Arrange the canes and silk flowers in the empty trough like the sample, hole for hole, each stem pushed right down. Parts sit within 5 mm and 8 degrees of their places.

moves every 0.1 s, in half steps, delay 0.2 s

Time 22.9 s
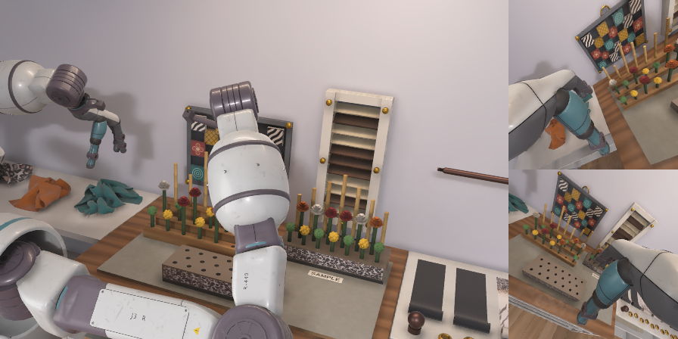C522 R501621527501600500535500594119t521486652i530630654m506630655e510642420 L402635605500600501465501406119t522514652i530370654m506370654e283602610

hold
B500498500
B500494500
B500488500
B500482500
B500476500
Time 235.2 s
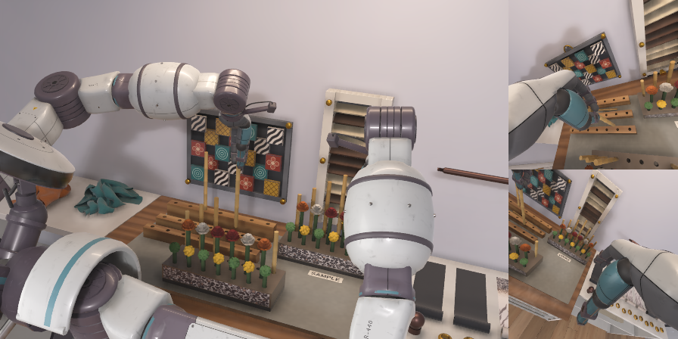C522 R570621501501600500535500594119t521486652i530630654m506630655e548645397 L500630589502600499502499400000t523452652i531433650m506431649e384590581

L526518415498496500500e535466458
L520518433500496500500e527474467
L514516455e520490481
L507512478
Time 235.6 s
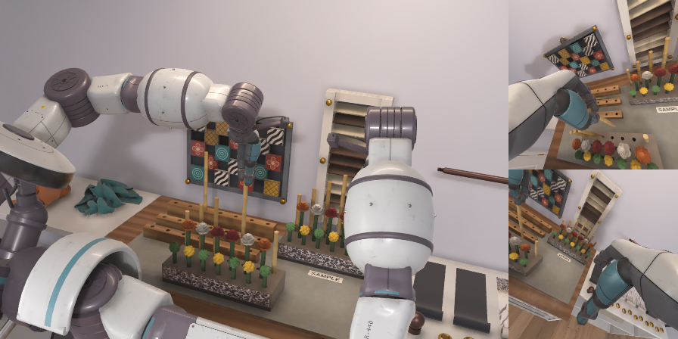C522 R570621501500600500535500594119t521486652i530630654m506630655e549645397 L505634570502600498506498400000t523452652i531433650m506431649e393586574

hold
hold
hold
hold
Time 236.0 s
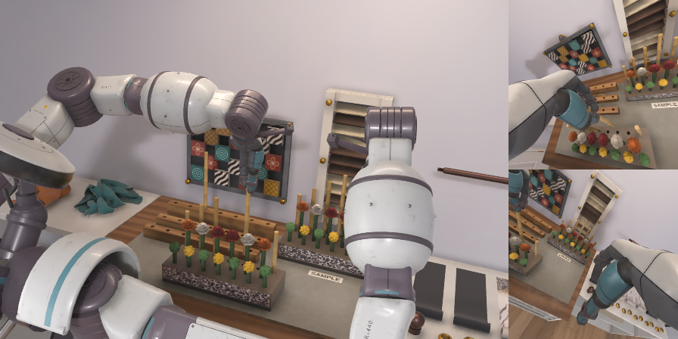C522 R570621501500600500535500594119t521486652i530630654m506630655e548645397 L507636566502600498507498400000t523452652i531433650m506431649e396585571

hold
L500500500
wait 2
L498502492
L498506482
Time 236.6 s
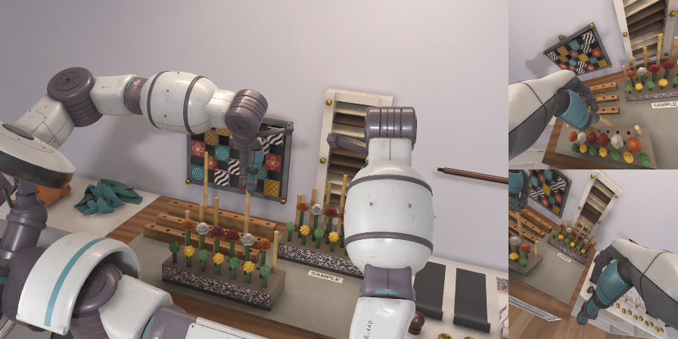C522 R570621501501600500535500594119t521486652i530630654m506630655e548645397 L507636566502600498507498400000t523452652i531433650m506431649e396585571

L498510476
L500510477
L500510484
L500510490
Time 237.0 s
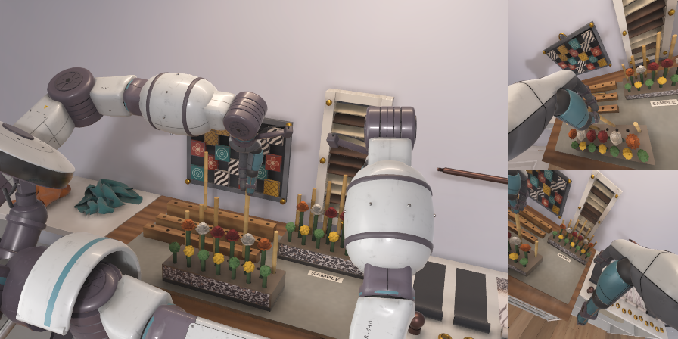C522 R570621501501600500535500594119t521486652i530630654m506630655e548645397 L506637563502600498507498400000t523452652i531433650m506431649e397585571

L499510496
L500512498
L500516500
L500522500
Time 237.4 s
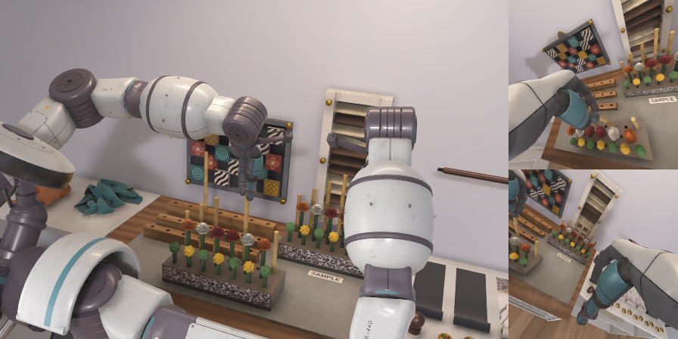C522 R570621501501600500535500594119t521486652i530630654m506630655e548645397 L506639560502600498507498400000t523452652i531433650m506431649e397586571

L501526504498500499500
L500532508494500500500e493516514
L497536513494500500500e492518516
L497538513494500500500e490522519
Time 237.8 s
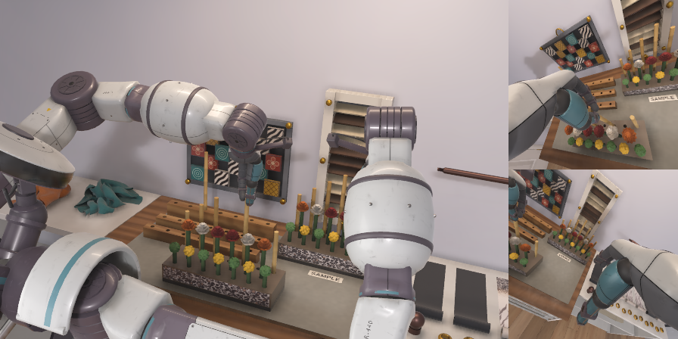C522 R570621501501600500535500594119t521486652i530630654m506630655e548645397 L506643560503600497507497400000t523452652i531433650m506431649e398588572

L499532511496500499500e494520516
L499524504e498512509
L500514500
hold
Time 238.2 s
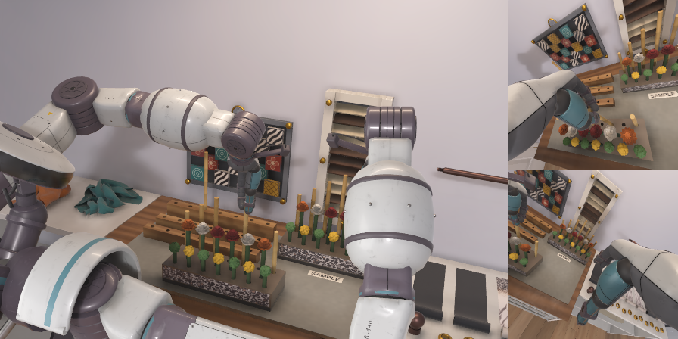C522 R570621501501600500535500594119t521486652i530630654m506630655e548645397 L506650563503600493507493400000t523452652i531433650m506431649e397592575

hold
hold
Lt499501500i500499501m500498502
Lt500502499i499498500m500498500
Lm501498500
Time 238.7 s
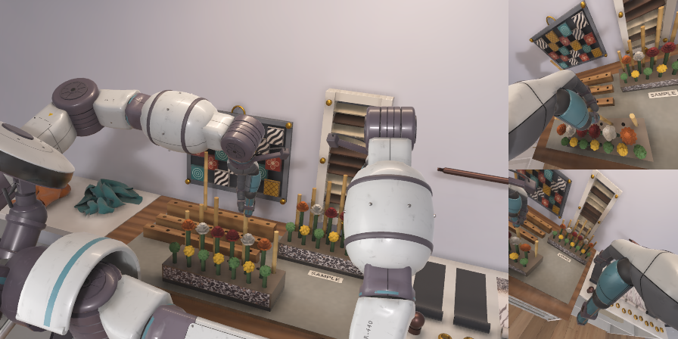C522 R570621501501600500535500594119t521486652i530630654m506630655e548645397 L506652563503600493507493400000t523452652i531433650m506431649e397593576

Li499498500m501498500
Lt500504501i500498500m501498500
Lt499504501i500498500m500498500
Li501498500m499498500
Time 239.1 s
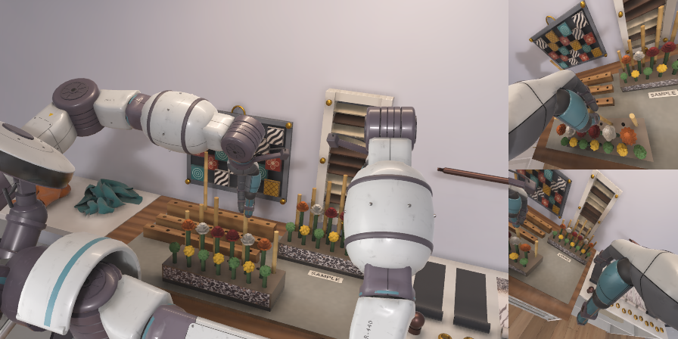C522 R570621501501600500535500594119t521486652i530630654m506630655e548645397 L506652563503600493507493400004t523454651i530431650m506429649e397593576

Lt499503501i500497501m499497501
Lt499503501i500496502m500496502
Li500496502m500496502
Lt499502500i500495501m500496502
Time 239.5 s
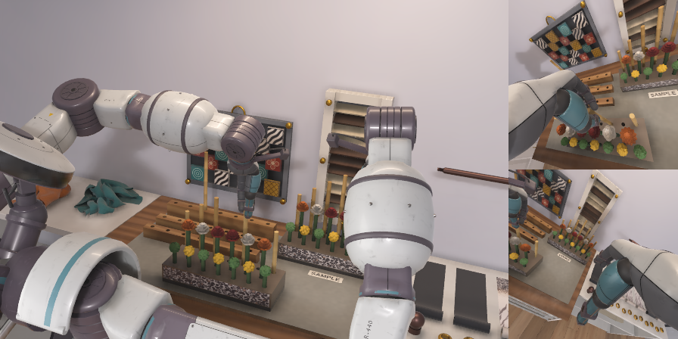C522 R570621501501600500535500594119t521486652i530630654m506630655e548645397 L506652563503600493507493400010t522458653i530429650m506426650e397593576

Li500495501m500496502
Li500495501m500496502
Li500496501m500496502
L500492500t501504500i504498502m503499501
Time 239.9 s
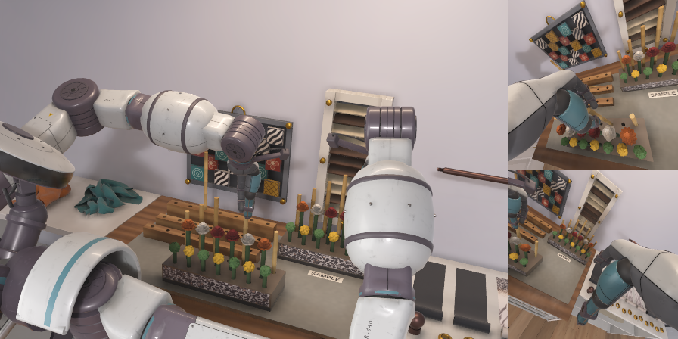C522 R570621501501600500535500594119t521486652i530630654m506630655e548645397 L506652563503600493507493400019t521461653i530423652m506421652e397593576

L500474500
L496452507
L488432528500502500500
L479428555500506500500e460472506
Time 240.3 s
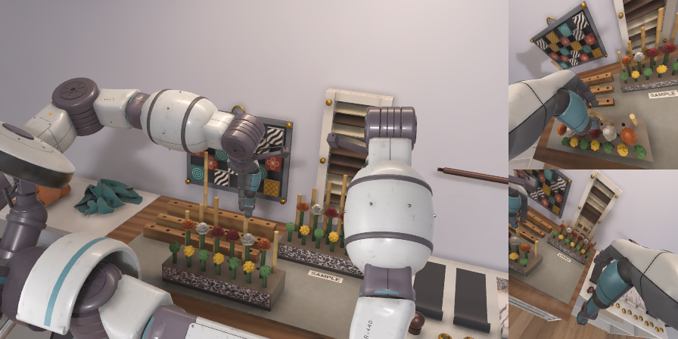C522 R570621501501600500535500594119t521486652i530630654m506630655e548645397 L506650563503600493507493400025t521464653i533419655m508418654e396592575

L466438581502508500500
L458454597502512500500
L456466604502514501500
L456472606504514501500e434504531
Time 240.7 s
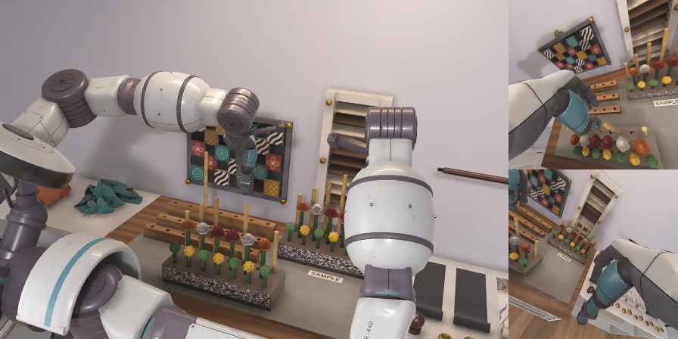C522 R570621501500600500535500594119t521486652i530630654m506630655e548645397 L502636572503600493503493400026t521465653i534419655m509419654e389587576

L456476606504514501500e434502527
L456478604504516499500e434506527
L454482606504516499500e434510527
L455484608504516501500
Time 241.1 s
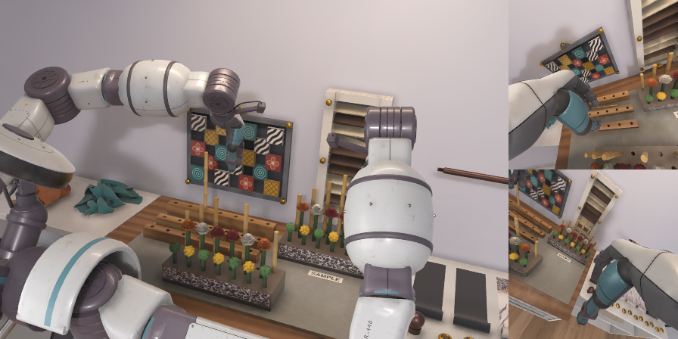C522 R570621501500600500535500594119t521486652i530630654m506630655e548645397 L492629597501600495492495400026t521465653i534419655m509419654e372588584

L455484608504514501500
L456486606504514499500
L456488606504514499500e451518518
L456492604504512499500e461516516
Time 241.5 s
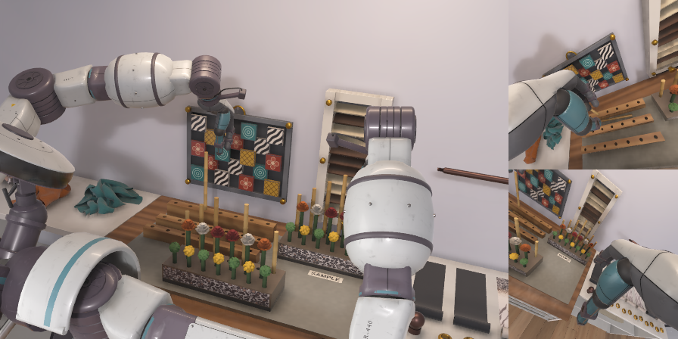C522 R570621501501600500535500594119t521486652i530630654m506630655e548645397 L483626616500600497482497402026t521465653i534419655m509419654e364591588

L460494595504510499500e466514513
L466498581504506499500
L477502557
L486504534
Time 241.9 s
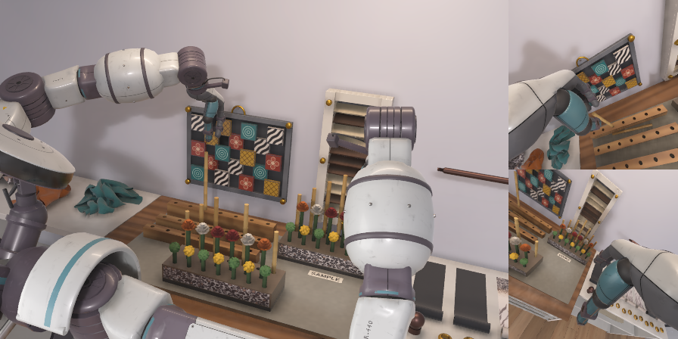C522 R570621501501600500535500594119t521486652i530630654m506630655e548645397 L474624637500600499473499404026t521465653i534419655m509419654e356595591

hold
hold
hold
hold
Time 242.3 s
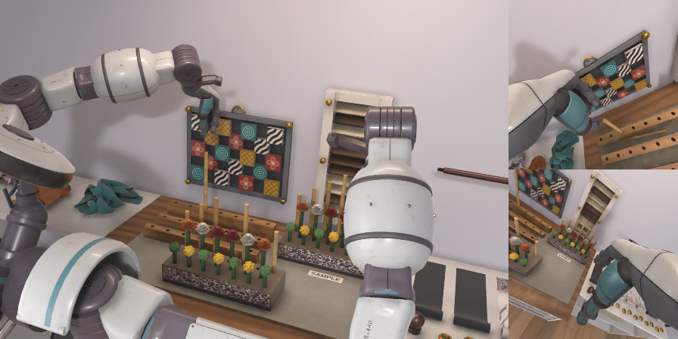C522 R570621501501600500535500594119t521486652i530630654m506630655e549645397 L471625645500600500473500404026t521465653i534419655m509419654e353597593

hold
L500518502500502500500
L500536502
L499562502
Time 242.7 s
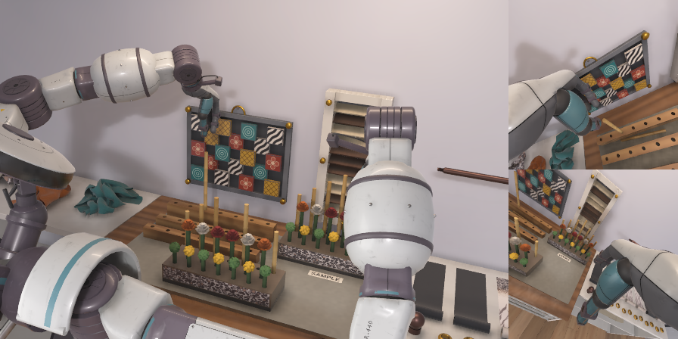C522 R570621501501600500535500594119t521486652i530630654m506630655e549645397 L471625645500600500473500404026t521465653i534419655m509419654e353597592

L499574502e487528514
L500580500e489528513
L500566500e492522510
L500550498
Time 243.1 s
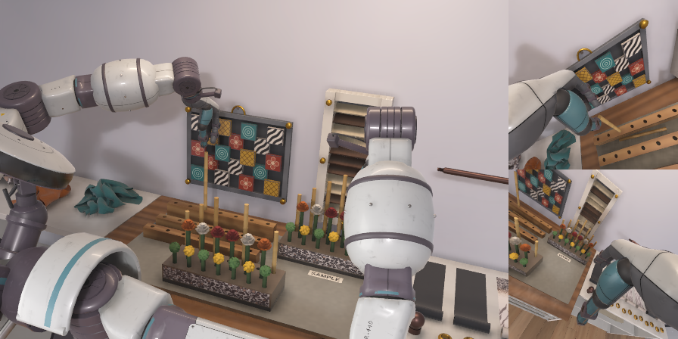C522 R570621501500600500535500594119t521486652i530630654m506630655e548645397 L471636646500600500472500404026t521465653i534419655m509419654e351602595

L500532500
L500514500
hold
L500500500
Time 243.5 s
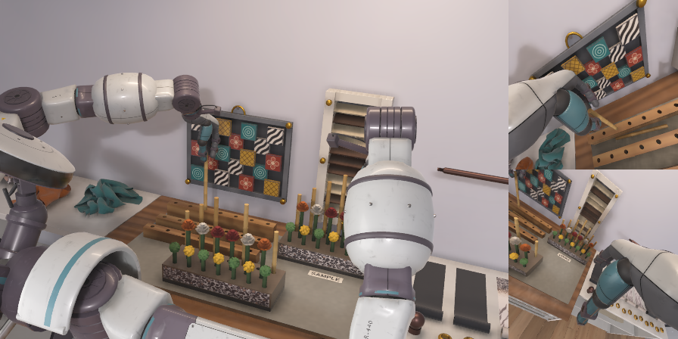C522 R570621501501600500535500594119t521486652i530630654m506630655e548645397 L471646646500600500472501404026t521465653i534419655m509419654e350606597

hold
Lt499499501i499502500m499502500
Lt500495500i498504499m499504499
Lt500494499i498504499m499504498
Lt501493499i498505499m499504498
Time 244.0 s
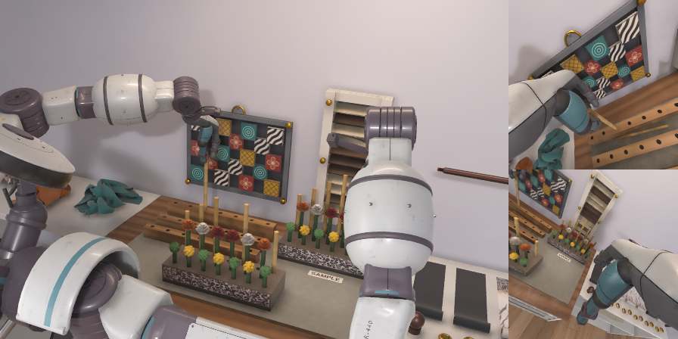C522 R570621501501600500535500594119t521486652i530630654m506630655e548645397 L471647646501600500472501404024t521465654i533420655m509420654e350606597

Lt501493499i499504499m499504498
Lt501494499i499505499m499504498
Lt501494499i499505499m499504498
Lt501494499i499505499m499504498
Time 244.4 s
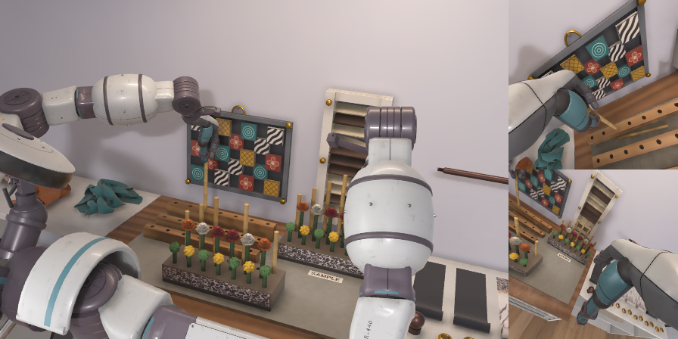C522 R570621501501600500535500594119t521486652i530630654m506630655e548645397 L471647646501600500472501404010t522456652i531426653m507425652e350606597

Lt501494499i500505499m499504498
Lt501493498i500505498m500504498
Lt500493498m500504498
Li500504498m500504498
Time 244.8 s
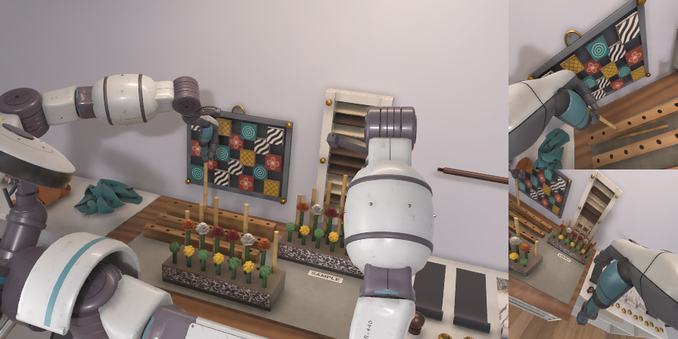C522 R570621501501600500535500594119t521486652i530630654m506630655e548645397 L471647646500600500472501404001t523451652i531431652m506429650e350606597

Li499504498
L500498500
L500482500
L500462500m500503499
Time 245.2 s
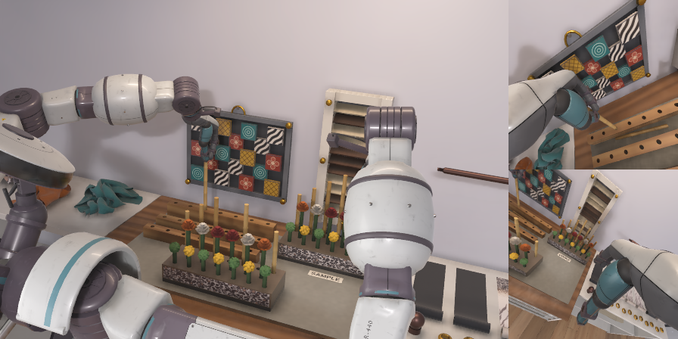C522 R570621501501600500535500594119t521486652i530630654m506630655e548645397 L471647646501600500472501404000t524450651i530433651m506430649e350606597

L500438500
L500422500e513462484
L501410498e516458482
L505410488500500502500e519456479
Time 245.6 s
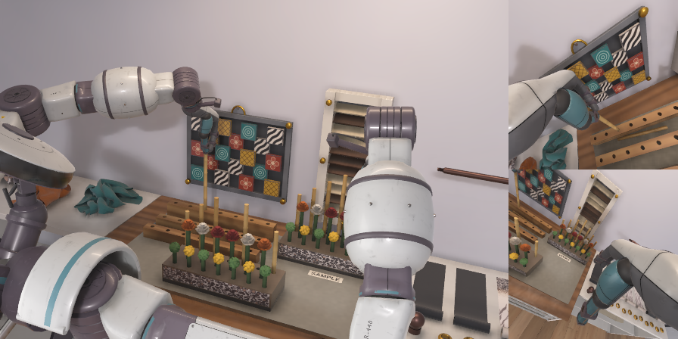C522 R570621501501600500535500594119t521486652i530630654m506630655e548645397 L471638646501600500472500404000t523450651i530433651m505430649e351604596

L516428457e519460479
L527450425500498500500e517462479
L533474401e520470483
L536484396498496500500e525476484
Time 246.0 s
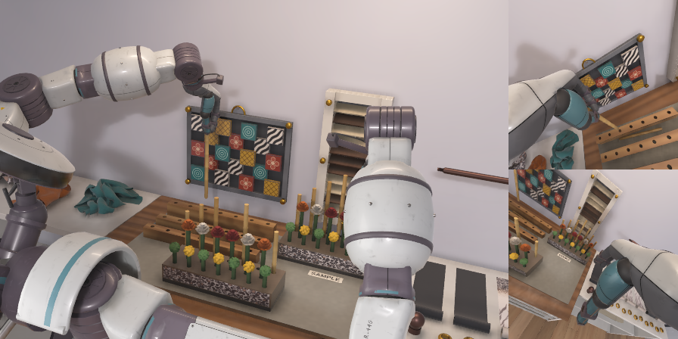C522 R570621501501600500535500594119t521486652i530630654m506630655e548645397 L473622640500600500472500404000t523450651i530433651m505430649e354595592

L535498394498496500500e525478484
L536504396498496500500e531480484
L536508396498494500500e533480482
L535510394496494499500e537484483
